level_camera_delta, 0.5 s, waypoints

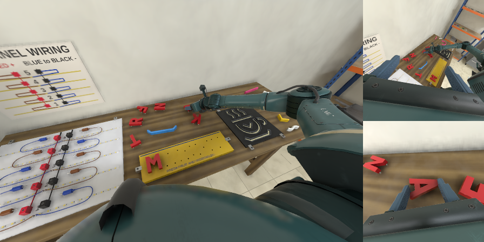R 62 475 593, -47 62 63, 80 0 60, 66. L -434 -6 206, 65 40 65, 72 -5 -69, 110. Base. Head -20 46. Camera 505, 0 72 70, 100 0 0

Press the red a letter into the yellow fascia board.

R499471497500495500490 L500500500 B500500500
